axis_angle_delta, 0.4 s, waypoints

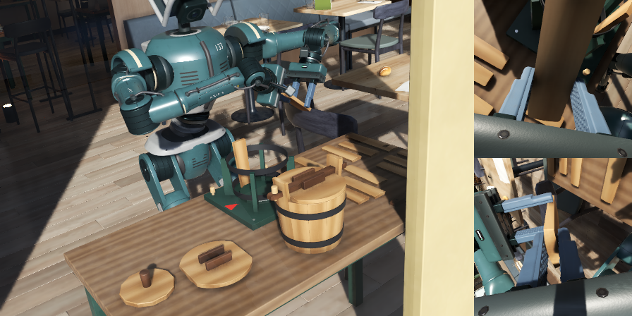R 381 107 289, -29 77 -57, 19 -54 -82, 13. L 351 182 242, 20 -54 -82, -94 -34 0, 40. Base. Camera 1504 -810 756, -77 49 -41, 58 81 -11

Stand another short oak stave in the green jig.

right position: -0.1 0.2 -0.2; gripper: 0.0
left position: -0.1 0.0 0.0; rotation: 0.74 0.65 -0.14 0.2; gripper: 5.2
base: 0.0 0.0 0.0
